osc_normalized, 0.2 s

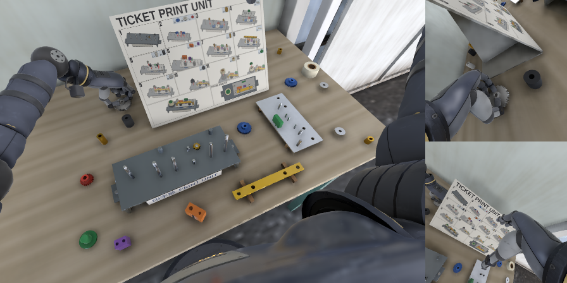R 510 -250 1210, 0 0 -100, 100 0 0, 96, tips 15 -12 123, 21 106 124, 4 106 125, -13 107 122, -28 104 102. L 684 42 854, 0 0 -100, -19 98 0, 6, tips 18 -30 107, 18 -59 108, 6 -44 66, -10 -40 59, -21 -40 53. Base. Head -25 57. Camera 124 -29 1369, 49 -23 -84, -42 -91 0

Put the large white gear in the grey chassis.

[0.000, 0.000, 0.000, 0.000, 0.000, 0.000, -1.00, 0.000, 0.000, 0.000, 0.000, 0.000, 0.000, 0.000, 0.000, 0.000, 0.000, 0.000, 0.000, 0.000, 0.000, 0.000, -0.007, 0.005, 0.088, 0.000, 0.000, 0.000, 1.00, 0.000, 0.000, 0.000, 0.000, 0.000, 0.000, 0.000, 0.000, -0.006, 0.001, -0.005, -0.007, 0.000, 0.000, 0.000, 0.000, 0.000, 0.000, 0.000, 0.000]
